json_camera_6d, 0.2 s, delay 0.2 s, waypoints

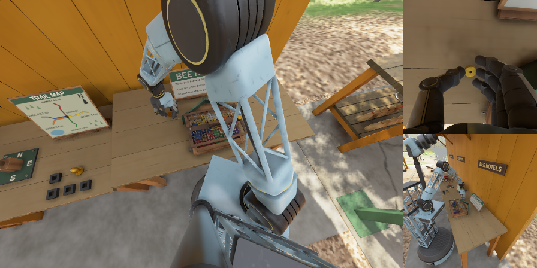R -201 -129 829, 6 40 92, 97 -25 5, 22, tips 0 -22 175, 30 19 177, 0 24 179, -30 18 177. Base. Camera 760, 0 -41 -91
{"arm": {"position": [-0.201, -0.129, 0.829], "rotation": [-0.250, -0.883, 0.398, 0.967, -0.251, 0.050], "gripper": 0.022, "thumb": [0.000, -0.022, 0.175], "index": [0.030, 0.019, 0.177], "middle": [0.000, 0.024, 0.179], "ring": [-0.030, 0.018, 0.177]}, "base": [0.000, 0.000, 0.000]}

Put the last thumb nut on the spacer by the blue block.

{"arm": {"position": [-0.201, -0.134, 0.818], "rotation": [-0.250, -0.882, 0.400, 0.967, -0.252, 0.049], "gripper": 0.008, "thumb": [0.000, -0.017, 0.173], "index": [0.030, 0.020, 0.177], "middle": [0.000, 0.016, 0.177], "ring": [-0.030, 0.018, 0.177]}, "base": [0.000, 0.000, 0.000]}
